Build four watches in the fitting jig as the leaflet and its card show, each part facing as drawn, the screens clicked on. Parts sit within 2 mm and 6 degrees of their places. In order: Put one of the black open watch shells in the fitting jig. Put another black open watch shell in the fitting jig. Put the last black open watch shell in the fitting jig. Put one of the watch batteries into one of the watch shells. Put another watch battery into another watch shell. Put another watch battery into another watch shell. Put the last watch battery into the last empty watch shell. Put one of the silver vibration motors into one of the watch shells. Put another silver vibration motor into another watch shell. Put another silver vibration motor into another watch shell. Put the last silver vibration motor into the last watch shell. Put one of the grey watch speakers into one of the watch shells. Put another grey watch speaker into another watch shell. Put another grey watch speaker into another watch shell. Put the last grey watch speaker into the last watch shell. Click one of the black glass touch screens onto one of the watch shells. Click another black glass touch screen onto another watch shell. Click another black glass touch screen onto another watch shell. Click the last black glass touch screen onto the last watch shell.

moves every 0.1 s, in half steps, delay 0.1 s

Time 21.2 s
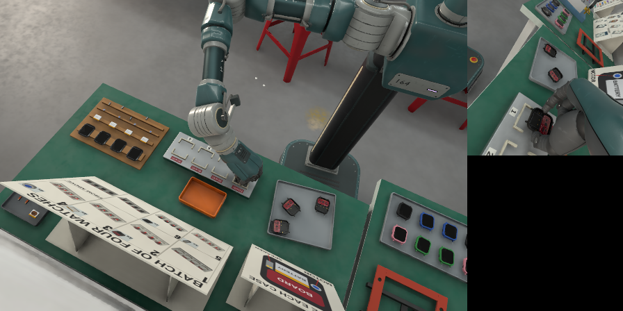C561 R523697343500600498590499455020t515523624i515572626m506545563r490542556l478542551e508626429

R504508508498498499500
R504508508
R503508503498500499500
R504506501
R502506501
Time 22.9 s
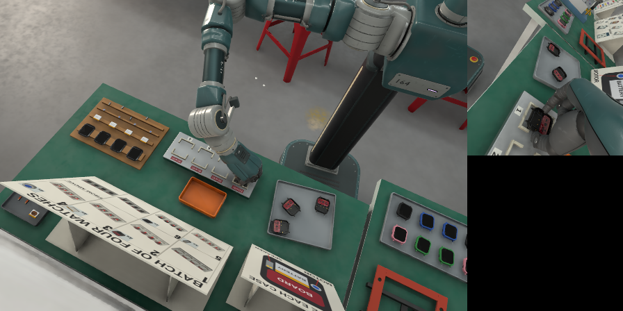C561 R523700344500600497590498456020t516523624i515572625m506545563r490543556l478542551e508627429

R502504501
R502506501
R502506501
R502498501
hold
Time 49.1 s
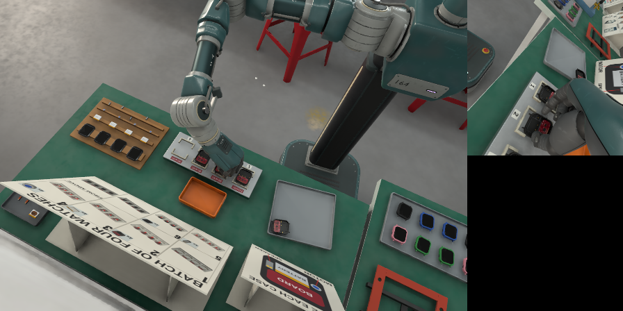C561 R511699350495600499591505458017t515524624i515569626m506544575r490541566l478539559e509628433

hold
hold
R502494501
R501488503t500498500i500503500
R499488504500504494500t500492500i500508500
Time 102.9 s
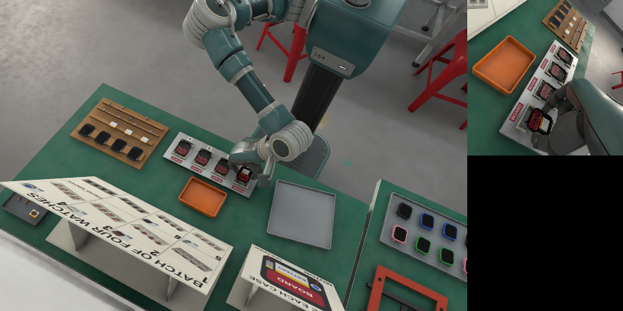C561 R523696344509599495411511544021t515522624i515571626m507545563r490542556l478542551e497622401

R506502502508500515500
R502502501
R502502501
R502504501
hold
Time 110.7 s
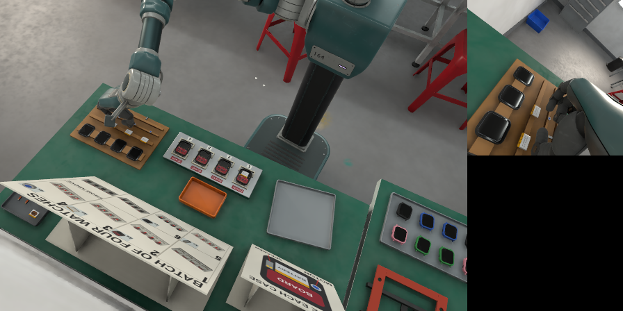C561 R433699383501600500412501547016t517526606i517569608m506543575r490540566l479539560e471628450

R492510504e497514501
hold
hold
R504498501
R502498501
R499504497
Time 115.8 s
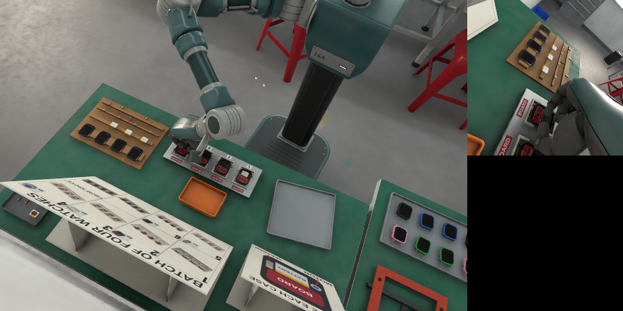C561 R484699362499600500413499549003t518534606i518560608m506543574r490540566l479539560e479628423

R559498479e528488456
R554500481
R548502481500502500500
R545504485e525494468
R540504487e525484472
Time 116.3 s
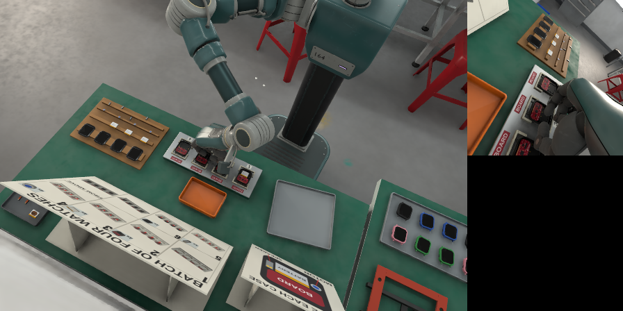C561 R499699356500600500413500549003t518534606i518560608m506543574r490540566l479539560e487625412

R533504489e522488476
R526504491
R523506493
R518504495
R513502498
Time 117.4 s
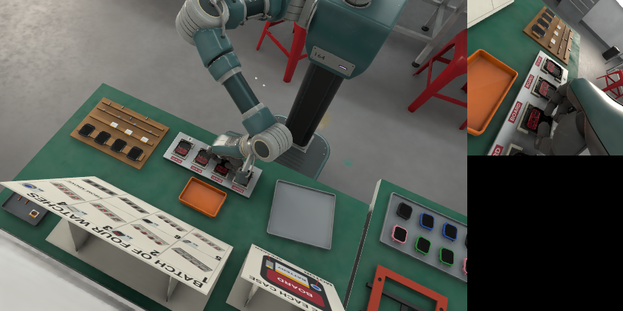C561 R509701353500600500414500550003t518534606i518560608m506543574r490540566l479539560e493623405

R499488502t500497500i500503500
R487486508t500492500i499508500
R470490516500498500500
R447494523
R430496531
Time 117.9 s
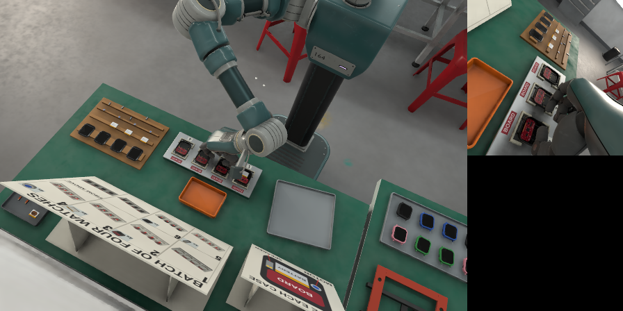C561 R504699355500600500413500550014t517527606i517568608m506543574r490540566l479539560e491622408

R418498535
R411498537
R408498539
R410498539499498502500e473498561
R410498539
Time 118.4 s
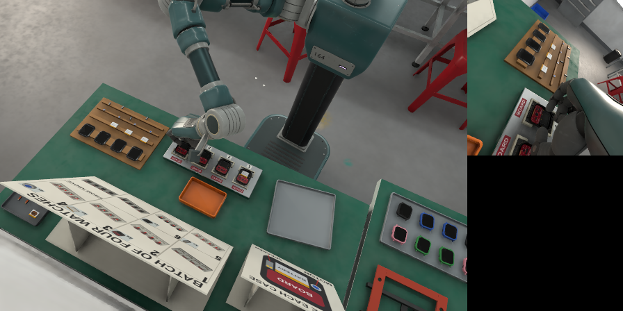C561 R480699365500600500413500549015t518526606i517568608m506543574r490540566l479539560e481622424

R408498539
R408498539
R410498539
R410498539
R410500539499498502500e483528549
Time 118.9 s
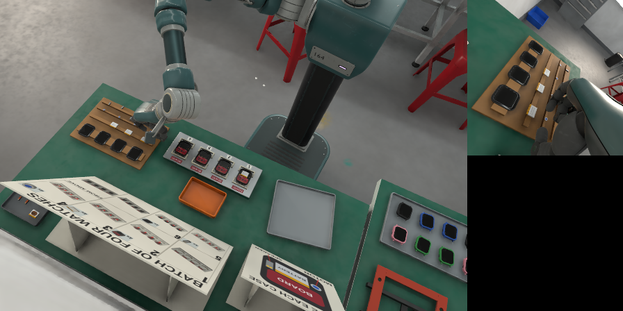C561 R455699375500600500413500549015t518526606i517568608m506543574r490540566l479539560e475623439

R418500535
R427502532
R442504526e493520521
R454508521e492530519
R466508515500498500500
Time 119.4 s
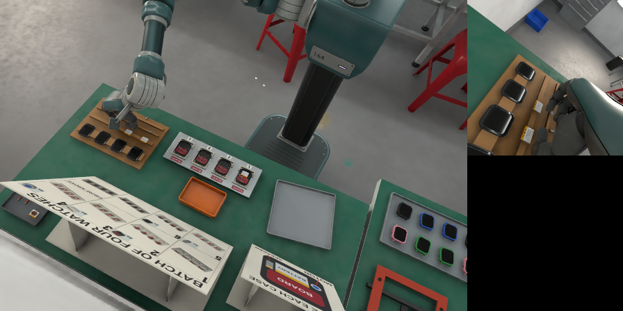C561 R434700383500600500412500548015t518526606i517568608m506543574r490540566l479539560e471628449

R477508512
R492504506
hold
hold
hold
R497504495
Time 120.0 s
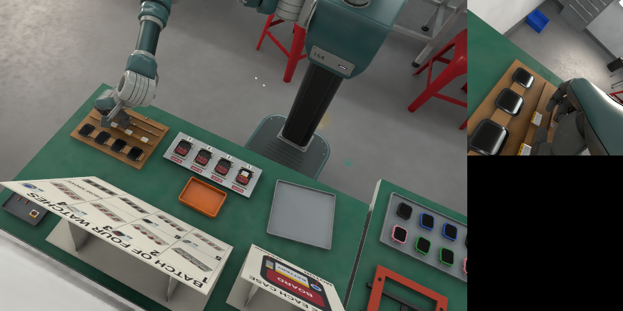C561 R430701385500600500412500547015t518526606i517568608m506543574r490540566l479539560e471631451

R494510492
R494510492
R499506496
R503504499
hold
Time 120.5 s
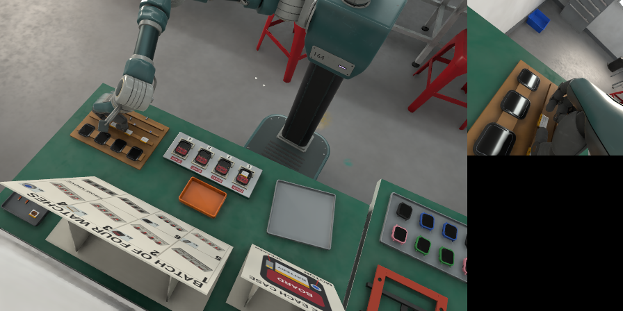C561 R428704383500600500412500547015t518526606i517568608m506543574r490540566l479539560e471632449

R502498501
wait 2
R502500501
R502504501
R504506501
R504506501
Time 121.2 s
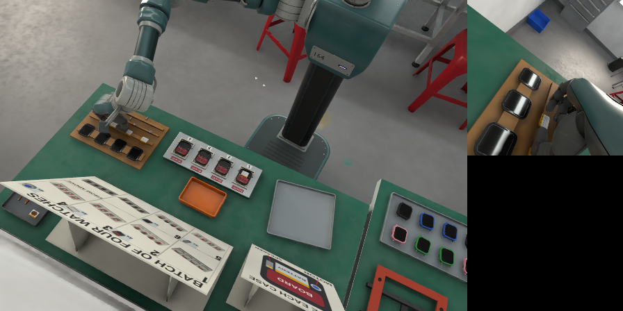C561 R428705383500600500412500547015t518526606i517568608m506543574r490540566l479539560e471633449

R502504501
R502504501
R502506501
R502498501
Ri500501501
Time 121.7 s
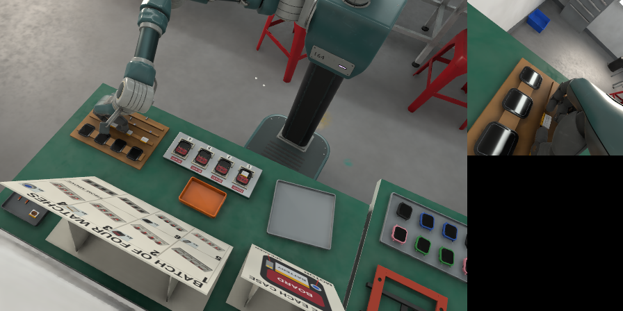C561 R428706383500600500412500547015t518526606i517568607m506543574r490540566l479539560e471633449

Rt499499501
hold
hold
hold
R504496501499500502500
hold
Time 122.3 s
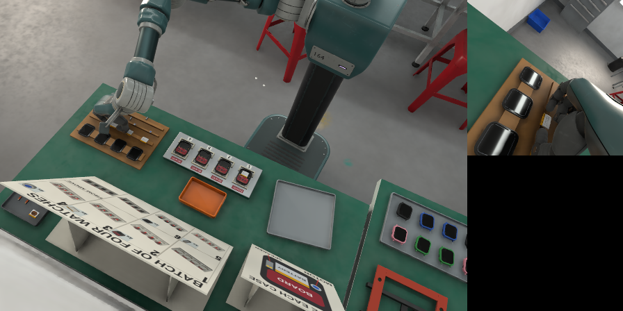C561 R428705383500600500412500547016t517525607i517568607m506543574r490540566l479539560e471633449

R504496501497500501500
hold
Rt501506499i501495500
hold
Ri500495500
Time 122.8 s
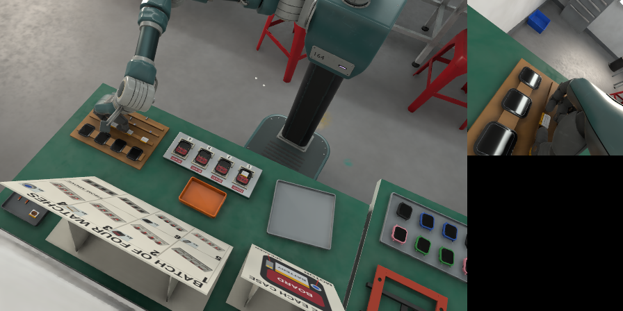C561 R428705383499600499412500547012t517528607i518566608m506543574r490540566l479539560e471633450

Ri500495500
R502498501
Rt500501501
Rt500499500i500499499l500500499
Rt500502498i501497498m500500498r500500498l500500498
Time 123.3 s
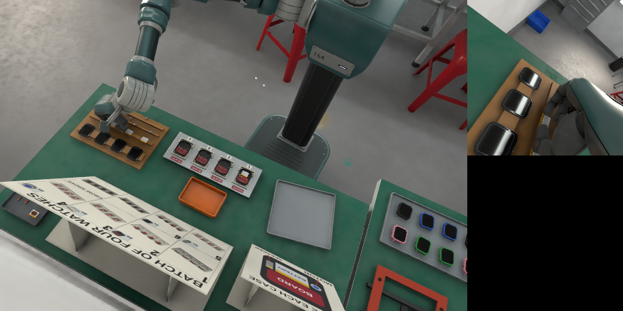C561 R428705383499600499412500547007t518530607i518561608m506543574r490540566l479539560e471633450

Rt500504497i501495497m500500497r500500497l501500497
Rm500500497r500500497
Rt500506498i501493498m500500497r500500497l501501497
Rm500500497r500500497
Rm500500497r500500497l500500498
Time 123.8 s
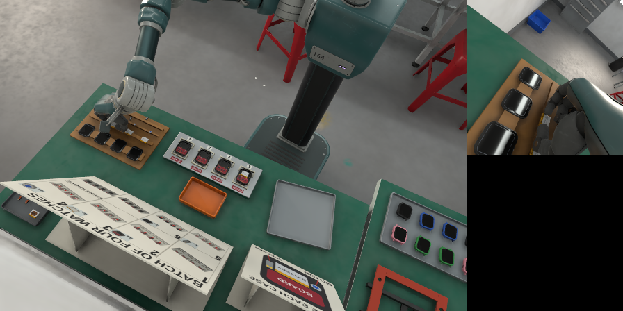C561 R428705383499600499412500547007t518531607i518562608m506543570r490540562l479540556e471633450

Ri501493497m500500497r500500497l500500498
hold
R509490499m500500497r500501497l500501498
R519476493
R540468485
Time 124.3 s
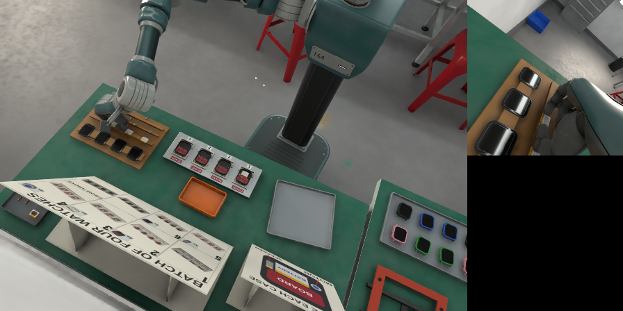C561 R429704383499600499412500547007t518531607i518561608m507544566r490541558l479540553e471633450

R568474475m500501498r500501499l500501498
R590482467
R602492462502502501500
R607496460t500506496m500501499r499501499
R609500459e513492443
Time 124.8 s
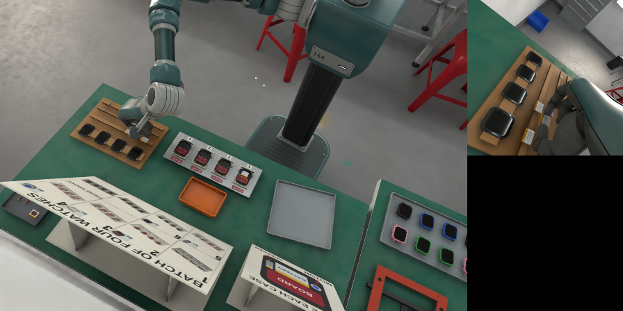C561 R450699375499600499412499548007t518531607i518561608m507545563r490542557l478542551e472630445

R606500462501500498500e515492444
R599498464e517494445
R592500466
R590500467
R583500469
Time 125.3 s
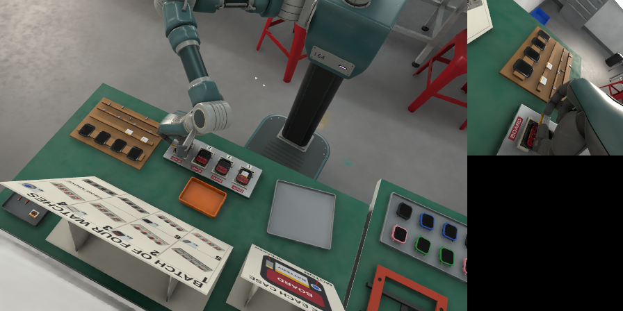C561 R477699365499600499412499548007t518531607i518562609m506545563r490542556l478542551e476628430

R576498471e529484446
R570500476501502498500e532476449
R566498477t500505497r500501500e529486454
R559500479
R552502481e524500463
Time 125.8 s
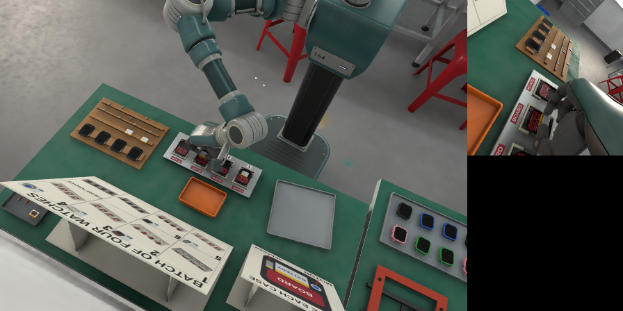C561 R496699358499600500413500549007t518531607i518562609m506545563r490543556l478542551e484625416

R545504485e527486468
R540504487e528484469
R535504488e520494477
R528506490e515504479
R523506494
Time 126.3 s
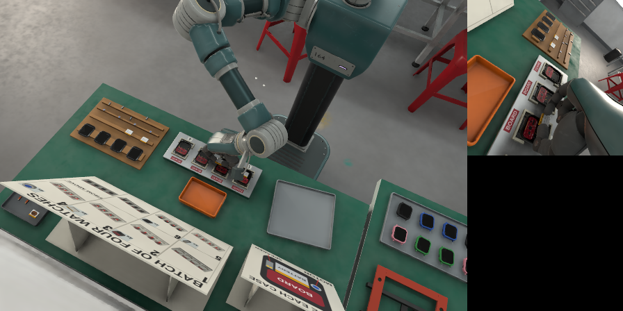C561 R506701354499600500413500549007t518531607i518562609m506545563r490543556l478542551e491622407

R516504497
R511500497501500498500
hold
hold
R502500501
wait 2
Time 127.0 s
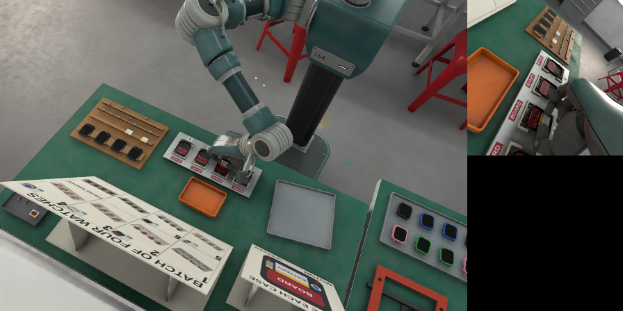C561 R509701353500600500413500549007t518531607i518562609m506545563r490543556l478542551e493623405

R502500501502502501500
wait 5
R502500501
hold
hold
hold
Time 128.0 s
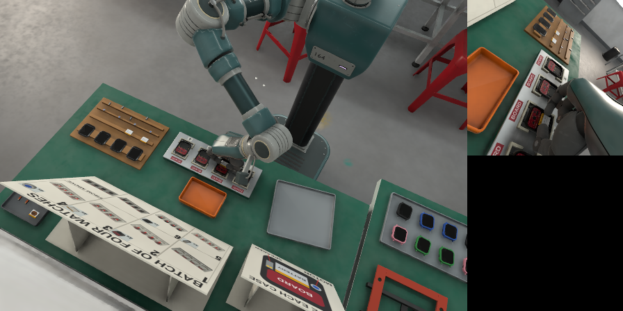C561 R509702353500600501413500550007t518531607i518562609m506545563r490543556l478542551e493624404

R504500501497500501500
hold
R501498503497500501500
hold
hold
hold
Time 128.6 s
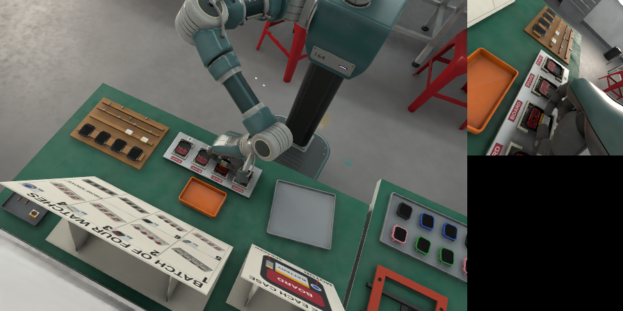C561 R509702353500600499413500550007t518531607i518562609m506545563r490543556l478542551e492623405

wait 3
R503498499502500501500
R503498499504500499500
R504500501
hold
hold
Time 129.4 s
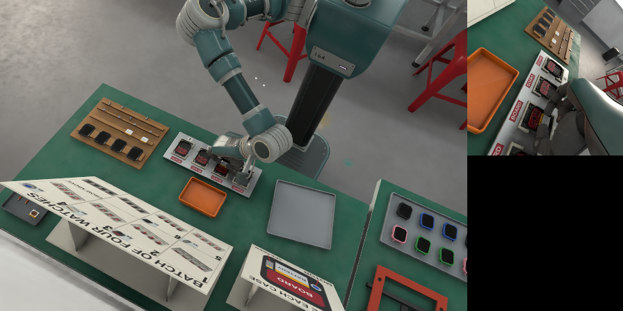C561 R509702353500600501413500550007t518531607i518562609m506545563r490543556l478542551e493623404

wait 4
Rt500502499i501496498
Rt501500500i500499500
Rt500499500i500501500
Rt500498500i500502500
Rt499497500i499503500
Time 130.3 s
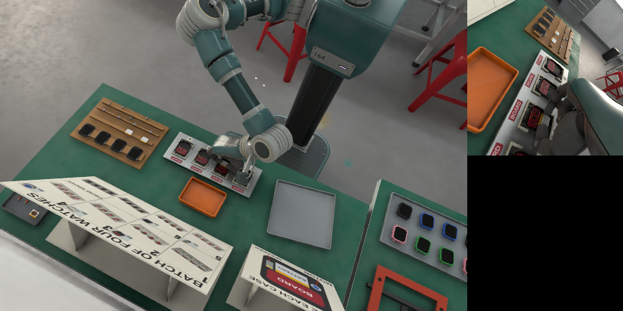C561 R509702353500600501413500550008t518531607i518562609m506545563r490543556l478542551e493624404

Rt499495500i499507499m500499505r500500503l500499501
Ri499505499m500499506r500500504l501498505
Rt500498500m500500506r500499504l500499504
Rm500500506r500497505l501499506
Rm500499505r500498505
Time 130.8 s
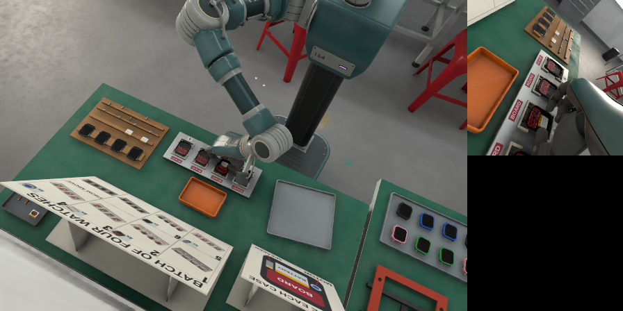C561 R509702353500600501413500550016t517525607i517568608m506544568r490543560l478540554e493624404

R502496501m500499504r500498503l501499504
R502494501r500500502l500500502
R503486503r500500502l500500501
R506476506
R506476508
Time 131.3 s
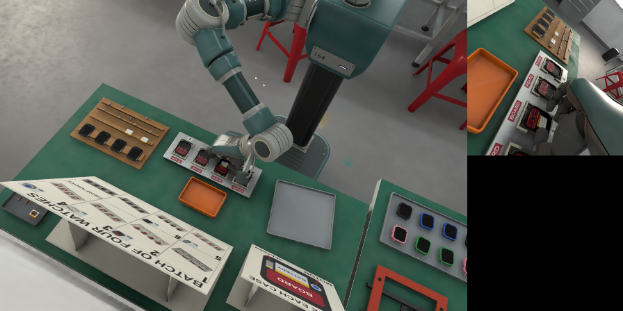C561 R509700353500600501413500550016t518525607i517568608m506543574r490540565l479539559e493623405

hold
hold
hold
hold
R504492501e504490501
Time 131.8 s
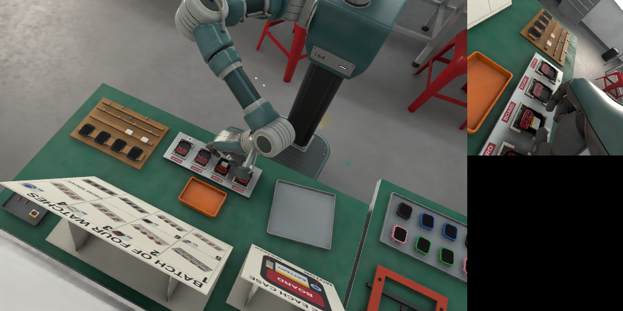C561 R509697354500600501413500550016t518525607i517568608m506543574r490540566l479539559e492621406

R502486501e506482502
Re504488501
R502496501
hold
hold
